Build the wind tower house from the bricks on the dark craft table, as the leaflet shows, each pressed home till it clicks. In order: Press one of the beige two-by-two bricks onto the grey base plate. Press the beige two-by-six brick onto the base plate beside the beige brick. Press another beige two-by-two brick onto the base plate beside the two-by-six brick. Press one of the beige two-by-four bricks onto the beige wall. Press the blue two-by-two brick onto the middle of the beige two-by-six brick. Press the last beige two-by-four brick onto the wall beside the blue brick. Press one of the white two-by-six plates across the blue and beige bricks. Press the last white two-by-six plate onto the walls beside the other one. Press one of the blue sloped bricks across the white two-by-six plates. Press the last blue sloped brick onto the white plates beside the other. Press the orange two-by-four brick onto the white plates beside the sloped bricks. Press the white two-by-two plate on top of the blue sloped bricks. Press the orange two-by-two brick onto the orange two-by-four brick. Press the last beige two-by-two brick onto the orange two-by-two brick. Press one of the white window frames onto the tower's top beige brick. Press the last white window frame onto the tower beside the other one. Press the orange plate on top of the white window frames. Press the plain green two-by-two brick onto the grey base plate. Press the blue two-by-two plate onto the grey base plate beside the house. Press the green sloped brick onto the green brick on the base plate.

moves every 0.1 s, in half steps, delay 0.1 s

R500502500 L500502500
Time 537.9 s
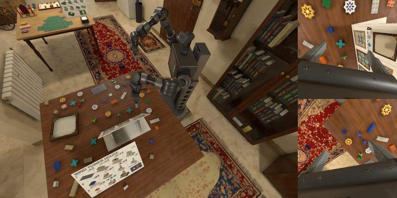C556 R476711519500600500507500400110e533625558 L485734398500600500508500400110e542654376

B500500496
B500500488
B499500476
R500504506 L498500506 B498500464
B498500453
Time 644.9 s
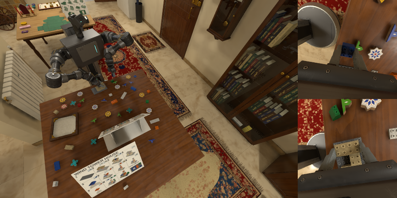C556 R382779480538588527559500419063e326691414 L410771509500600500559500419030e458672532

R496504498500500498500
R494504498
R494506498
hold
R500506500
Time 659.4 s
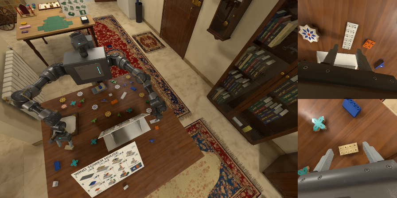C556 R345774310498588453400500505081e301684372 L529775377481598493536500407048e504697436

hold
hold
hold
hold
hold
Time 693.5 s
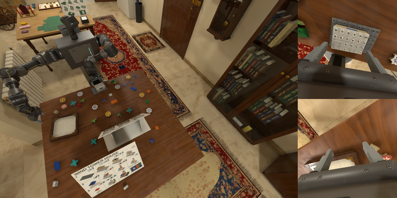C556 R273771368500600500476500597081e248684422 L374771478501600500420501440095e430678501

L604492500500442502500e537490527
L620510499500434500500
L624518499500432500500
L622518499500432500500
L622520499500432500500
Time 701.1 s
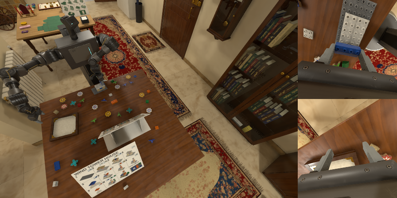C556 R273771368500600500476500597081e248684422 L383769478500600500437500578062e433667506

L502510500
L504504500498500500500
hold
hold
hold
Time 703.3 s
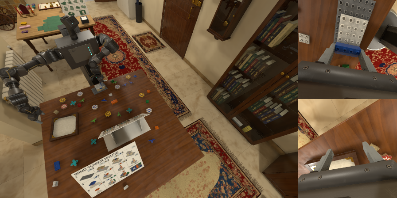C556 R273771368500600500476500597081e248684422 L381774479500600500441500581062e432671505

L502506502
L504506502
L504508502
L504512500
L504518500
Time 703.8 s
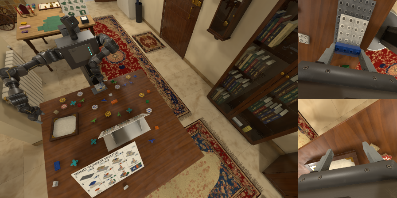C556 R273771368500600500476500597081e248684422 L381775479500600500441500581062e432671505

L504526500
L504530500500500500500
L504530500
hold
hold
L504516500
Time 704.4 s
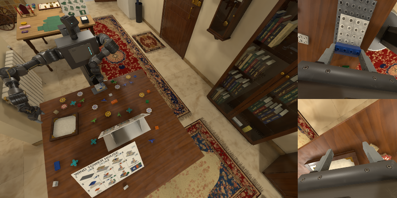C556 R273770369500600500476500597081e248684422 L381775479500600500441500581062e432672504

L504506500500500500510
L504504500
hold
hold
hold
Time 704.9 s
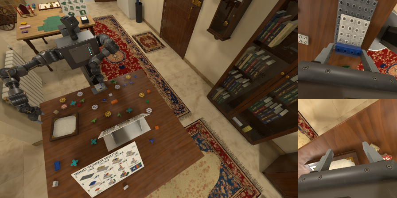C556 R273771368500600500476500597081e248684422 L381776478500600500441500581072e432672504

L502502502
L504498502500498500500
L504478502500496500500
L506458502500490500500
L508462502500470500500
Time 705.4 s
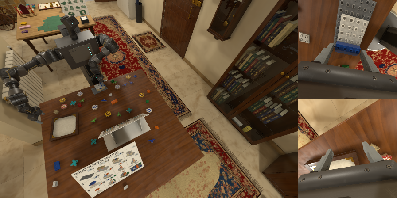C556 R273771368500600500476500597081e248684422 L381773479500600500440500580072e432671505

L508478502500448500500
L506490502500434500500e464490483
L506492502500432500500
L506492502500432500500
L508492502500432500508
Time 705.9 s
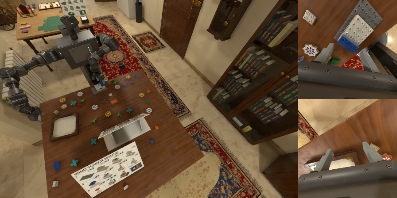C556 R274771368500600500476500597081e248684422 L382767479500600500410500543072e434667508

L508492502500432500500
L508492502500432500500
L506494504500434500500
L508494504500440500500
L506496502500454500500e460492481
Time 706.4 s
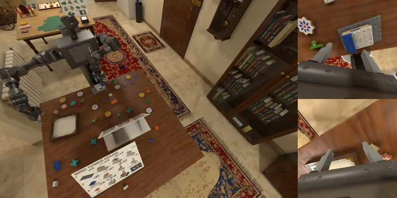C556 R273771368500600500476500597081e248684422 L383764479500600500401500486080e437668509

L506498502500468500500
L504500502500484500500
L504500500500494500500
hold
hold
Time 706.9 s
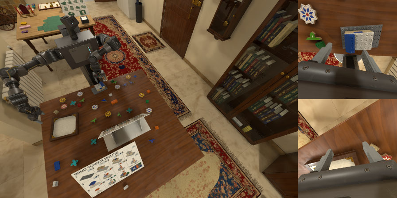C556 R273771368500600500476500597081e248684422 L384763479500600500406500467080e437668510

hold
L502502502 B500500496
B499500483
B497500465
R498502506500502500500 L498502500 B496500450
R496502508 B495500439
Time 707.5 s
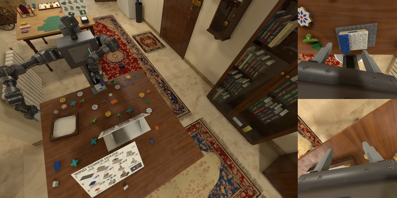C556 R265770371500600500481500598081e241684426 L380764477500600500404500471080e435667505

B495500436
R504502506 B495500438
B496500447
B497500460
B498500478
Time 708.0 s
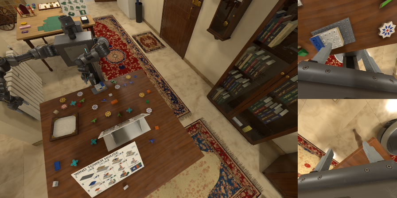C556 R219771394500600500506500600081e212684451 L357763469500600500400500495080e418668484

R510502502 B502500491
R508498508 L506502508 B510500498
B521500501
R506500508 B533500502
B543500502
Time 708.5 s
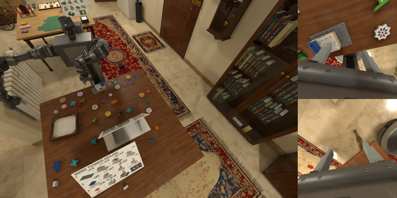C556 R217770391500600499508501600081e208684452 L356763464500600499400500497080e416667476

R510512490504500500500 B552500503
R508508494 B560501505
B564501505
B566501503
B567501502
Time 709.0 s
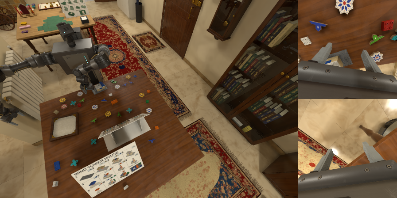C556 R228771360500600500507500600081e219684422 L366764434500600500400500496080e425668450

B565500502
B561500502
B555500503
B549501503
B539500501
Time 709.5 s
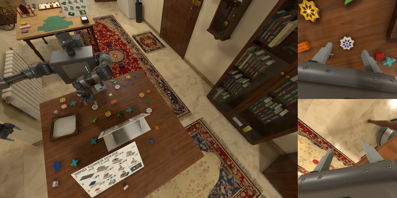C556 R239771327500600500506500600081e230684389 L377764403500600500400500495080e436668419

R504500506 B529500500
B517500500
B506500502
B500500509
B498500523
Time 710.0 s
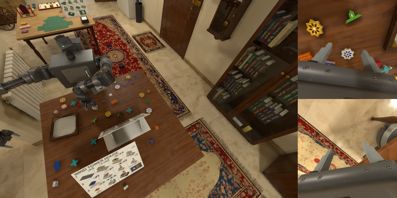C556 R243771317500600500505500600081e234684376 L380764393500600500400500495080e440668406

R510500502 B498500538
L508504498 B497500551
R510502500 B497500561
R508500504 B497500568
B496500573
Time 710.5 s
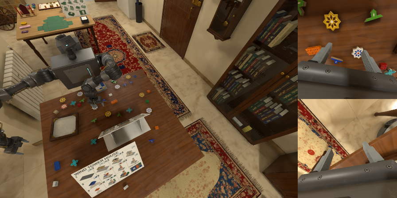C556 R274771303500600500488500599081e251684362 L395764401500600500403500478080e451668422

B496500575
B496500575
L504502502 B497500570
B497500563
B497500554
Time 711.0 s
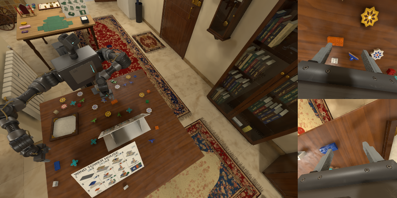C556 R321771292500600500464500593081e288684342 L414764418500600500411500454080e464668455

R500502506 B498500543
R498502506 L500502500 B499500529
B499500515
R496502504
hold
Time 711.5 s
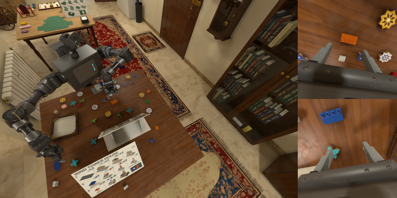C556 R348771292499600500451500587081e309684337 L423764429500600500418500442080e466668473

R500502506
hold
hold
hold
hold
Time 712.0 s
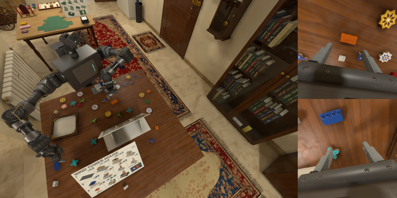C556 R347771292500600500451500587081e308684337 L423764429500600500418500442080e466668473

R480512484 L498522504
R461524463 L498544502
R443536445 L498564500
R439540441 L500566498
R449532453 L500556500
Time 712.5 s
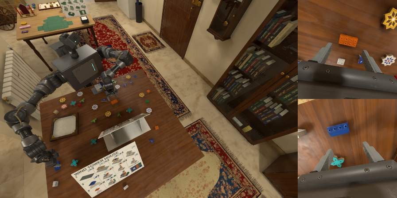C556 R339775283500600501451499587081e309687336 L422772429500600500418500442080e467673470

R465520473500502500500 L500538502
R482510494 L502520502
R494506506
hold
R500504512 L502502502
hold
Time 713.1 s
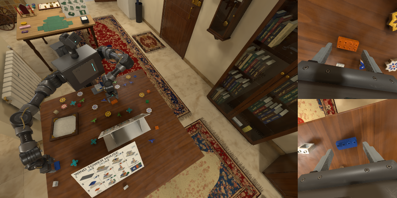C556 R332779275500600500452500588081e313692335 L422779429500600500418500442080e467679467

hold
hold
R500502514
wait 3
R500526512 L502524502
R502546512500500500500 L502546500500502500500
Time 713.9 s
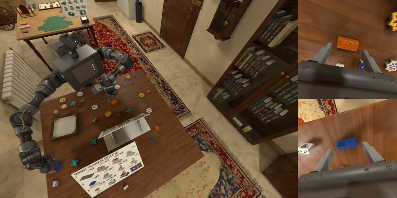C556 R332779276500600500452500588081e312691335 L422779429500600500418500442080e467679467

R502554510 L502552500
R502542510500500500460 L504542498500502500460
R500524512500500500460 L502524500498500500460
R500510514500500500460 L502510502498500500460
R500502514502500500460 L502502504500500500460
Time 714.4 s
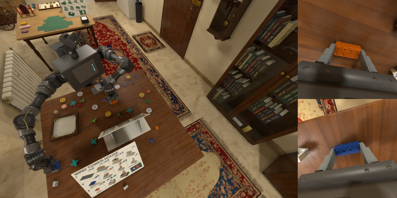C556 R332788275500600500451500587063e313697335 L422788428500600500418500443063e467687464

R500502512502502500490 L502504504500500500490
R500504512500502500490 L502504502500500500490
R500504512500502500490 L502502502500500500490
hold
R500498512 L502498500
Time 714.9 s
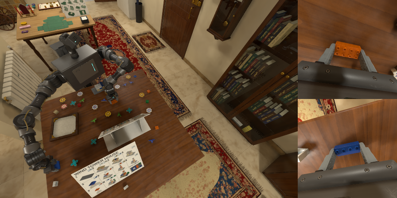C556 R332788275500600500451500587063e313697335 L421788428500600500418500443062e467687464

R502474514 L500476500e465470473
R504448516502496500500 L496454500500504500500e463452477
R515440530500480500500e502490500 L490450500500526500500e457448475
R531452547500462500500 L482460500500548500500e451456469
R543476561502444500500 L476470495500562500500e445462463
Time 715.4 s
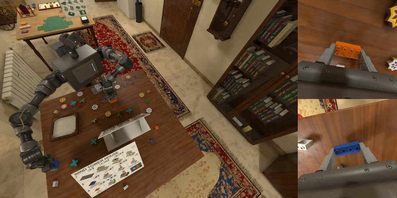C556 R334778277500600499444501583063e311692335 L420779428500600500412500453062e465680465

R548494565502434500500 L472472493500564500500
R552500565500432500500 L472472493500564500500
R554498565500432500500 L472472495500564500500
R554496567500430502500 L470474495500566500500
R554496567502430500500 L470474493500564502500
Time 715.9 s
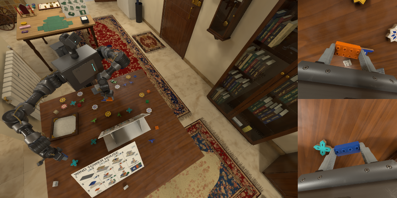C556 R346776292500600499408501539063e306687336 L412772426500600500400500507062e459672463

R554498567502430500500e508494500 L472476493500560502500
R554498567502430500500 L476478495500554500500
R556496567500430500500 L482482498500544500500
R554496567500430500500 L490488500500530500500
R554496565500432500500 L496496500500514500500
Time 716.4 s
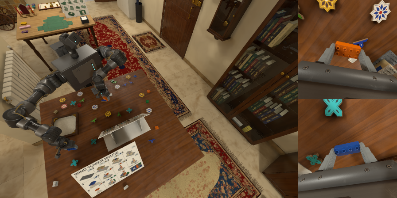C556 R359775308500600499402500478063e311683337 L406766424500600500414500551062e453666461

R554498565502432500500
R554498565502430502500
R554498567502430500500e516508498 L504502502500500500500
R556496567500430500500e516510498 Le461494475
R554498565500432500500e520504500
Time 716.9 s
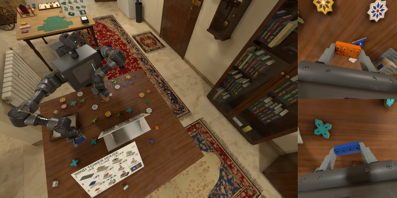C556 R373774323500600499432500426063e320680338 L405765424500600500416500554062e452665461

R554496565500430500500e524498503
R554496565500430500500
R554496565500430500500
R555498563502430500500
R554498565502430500500
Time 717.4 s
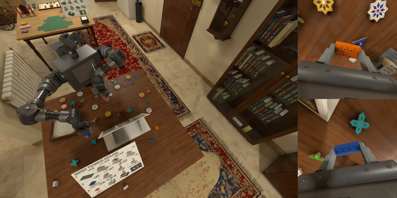C556 R386773339500600499487499401063e332677340 L405765424500600500416500554062e452664461

R554498565500430500500
R554496565500430502500
R554496565500430502500e530492513
R554496565500432500500e528494513
R553498563500432500500e524494513
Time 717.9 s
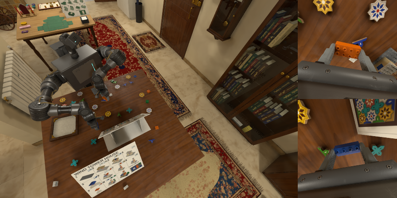C556 R399772355500600499546499411063e348674346 L405765424500600500416500554062e452664461

R551498559500436500500e520496510
R543498549500444500500e514496508
R533498539500458500500
R523500527500472500500
R512502514502486500500
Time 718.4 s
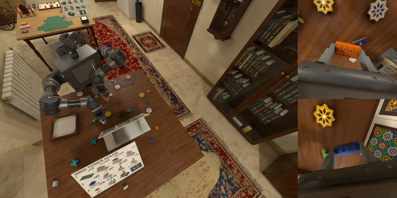C556 R409771367500600499582499442063e362671353 L405765424500600500416500554062e452664461

R506502504
hold
hold
hold
B500500497
B500500489
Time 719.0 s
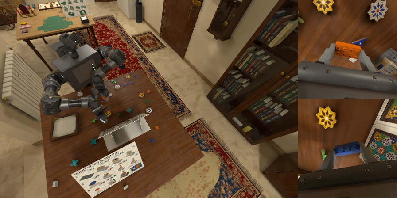C556 R410771368500600500584500446063e363672354 L405765424500600500416500554062e452664461

B500500476
R498500500 B500500462
B500500450
L500502500500502500500 B500500441
R500502500 B500500433
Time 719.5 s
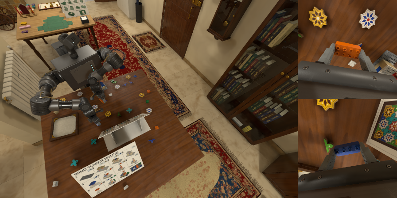C556 R394771361500600500576500435063e349672353 L396765417500600500423500564062e448664450

B500500428
L502502502 B500500424
R500500500 B500500424
L502502502 B500500424
B500500428
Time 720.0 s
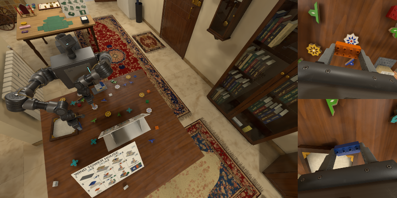C556 R356771352500600500556500417063e311672356 L374765405500600500445500583062e434664423

B500500433
B500500441
B500500451
R506502500 B500500462
B500500474
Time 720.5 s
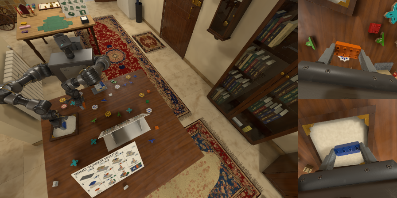C556 R325771353500600500536500407063e281672368 L354765401500600500464500593062e415664404

L506502500 B500500488
R506500498 L508502500 B497500497
B488500501
B477500501
B466500501
